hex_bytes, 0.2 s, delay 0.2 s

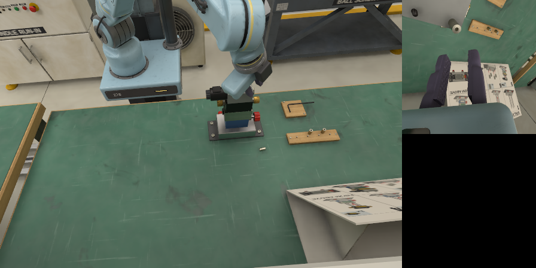R 114 410 420, 33 92 21, 68 -38 63, 24. Base. Camera 654, -5 83 56, 100 5 0

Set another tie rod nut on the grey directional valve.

7EA7F98037A77A933AA96800800800
